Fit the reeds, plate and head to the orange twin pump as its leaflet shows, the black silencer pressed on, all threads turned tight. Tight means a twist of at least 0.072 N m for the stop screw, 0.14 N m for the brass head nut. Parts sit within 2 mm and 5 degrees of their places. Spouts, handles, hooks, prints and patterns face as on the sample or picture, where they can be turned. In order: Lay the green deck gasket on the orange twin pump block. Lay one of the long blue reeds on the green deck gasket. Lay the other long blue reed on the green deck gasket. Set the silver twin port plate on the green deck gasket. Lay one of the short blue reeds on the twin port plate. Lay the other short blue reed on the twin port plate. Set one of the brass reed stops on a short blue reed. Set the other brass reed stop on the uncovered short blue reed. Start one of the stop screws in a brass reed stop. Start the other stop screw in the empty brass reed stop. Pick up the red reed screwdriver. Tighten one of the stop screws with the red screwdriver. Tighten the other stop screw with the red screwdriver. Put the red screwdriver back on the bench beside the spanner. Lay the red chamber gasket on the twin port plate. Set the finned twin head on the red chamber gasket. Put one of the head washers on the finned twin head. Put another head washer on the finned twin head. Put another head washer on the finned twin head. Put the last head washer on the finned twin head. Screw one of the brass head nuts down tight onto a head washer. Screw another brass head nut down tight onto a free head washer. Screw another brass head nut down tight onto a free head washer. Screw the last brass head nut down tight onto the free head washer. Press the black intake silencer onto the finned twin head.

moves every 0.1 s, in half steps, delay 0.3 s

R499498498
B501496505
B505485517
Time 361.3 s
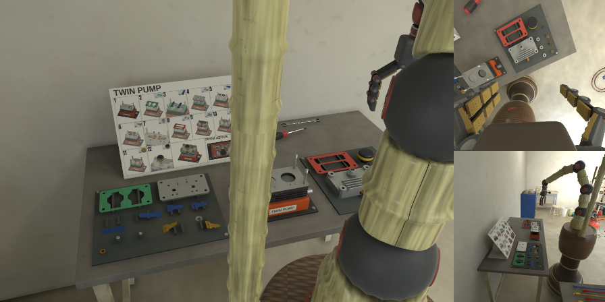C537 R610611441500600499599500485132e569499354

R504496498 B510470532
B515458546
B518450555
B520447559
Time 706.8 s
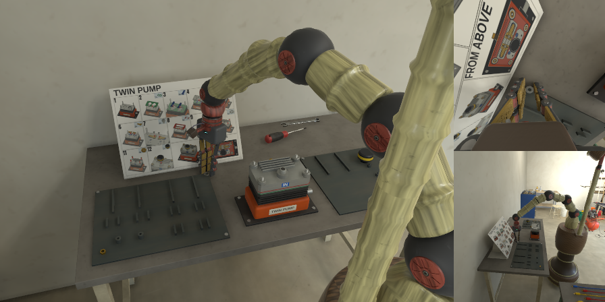C537 R488692483492599492572500430020e541566414

R504496497
hold
hold
R502494498
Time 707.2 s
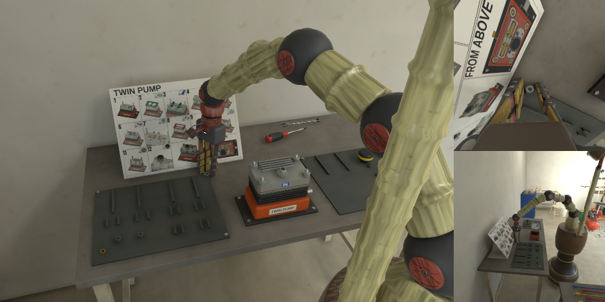C537 R487692483492599492572500430029e541566414

R500486498500498500500
R500478498500496500500
R502476498
R506478499
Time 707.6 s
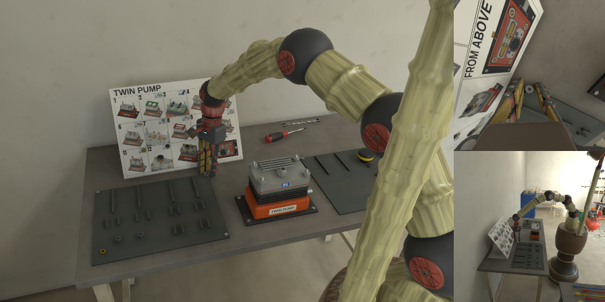C537 R487692483492599492572500430029e541566414

hold
hold
hold
hold
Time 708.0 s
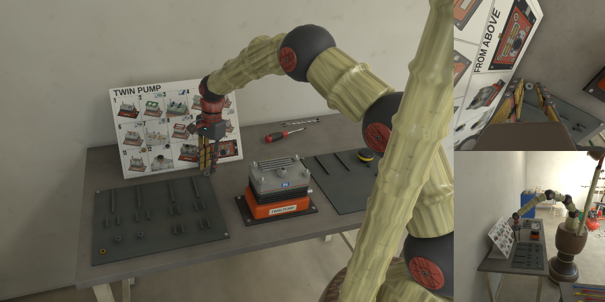C537 R487688483493599492573500431029e542564413

R500500498
R500506498
R499512496
R501514496
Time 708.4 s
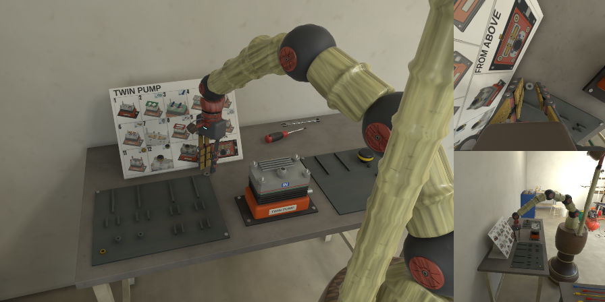C537 R487688484493599492573500431029e542564413

R502512498
R502510498
hold
hold
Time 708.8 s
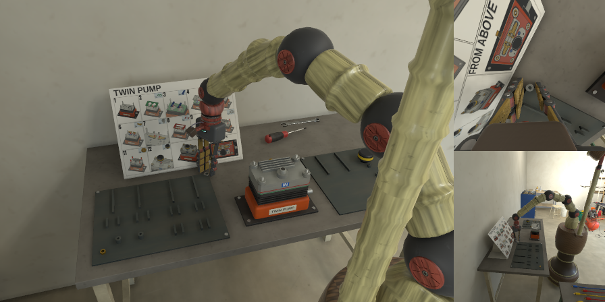C537 R487691483493599492573499431029e541566414

hold
R502500498498502500486
hold
hold
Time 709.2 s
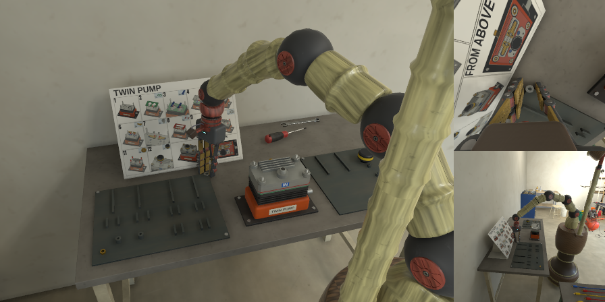C537 R487692483493599492573500431029e541567414

hold
hold
hold
hold
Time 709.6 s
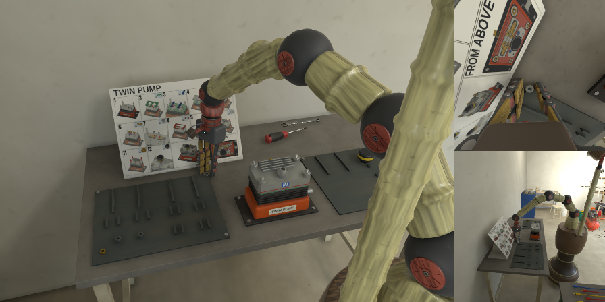C537 R487692483493599492573500431028e541567414

hold
hold
hold
R502496498500500500500
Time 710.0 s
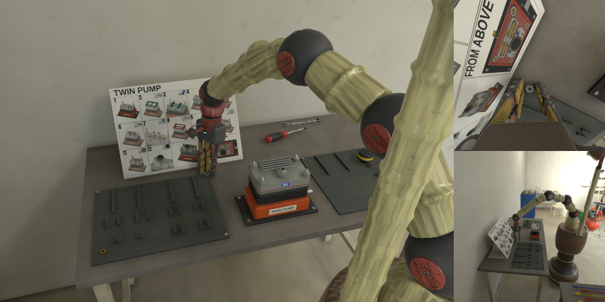C537 R487692483492599491572499431027e541567414

hold
hold
hold
R502496498500500500500
hold
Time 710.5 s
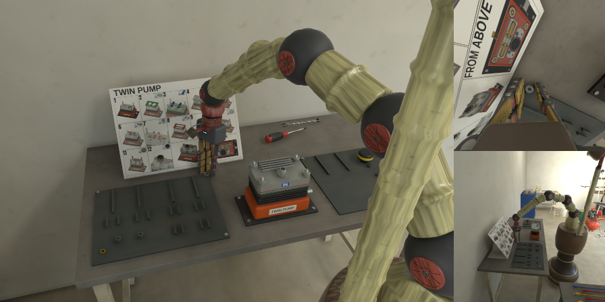C537 R487692483492599491572500430026e541567414

hold
hold
hold
R500496498500500500509
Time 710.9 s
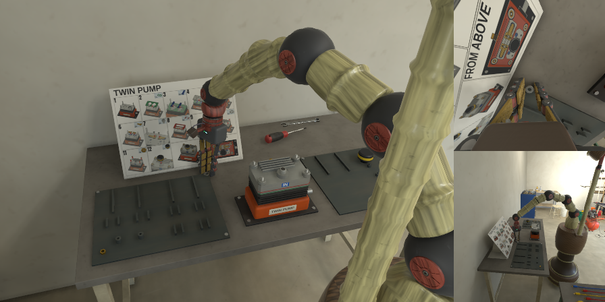C537 R488692483491599492571500430020e542566414

hold
hold
hold
hold
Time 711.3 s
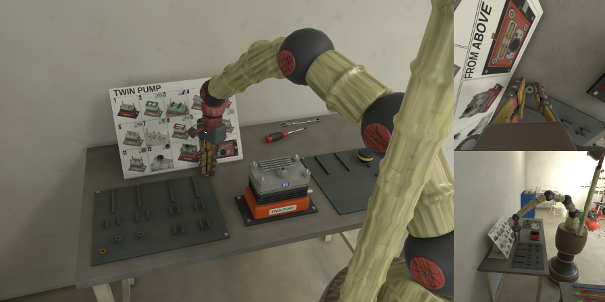C537 R488692483492599491572499430020e542567414

hold
hold
hold
hold
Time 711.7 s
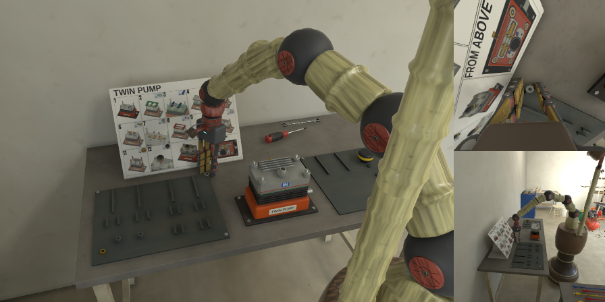C537 R487692483492599491572499430029e541567414

hold
R500498498504502497500
R499500496505504495500
R499500496507508493500
R502500498507510493500
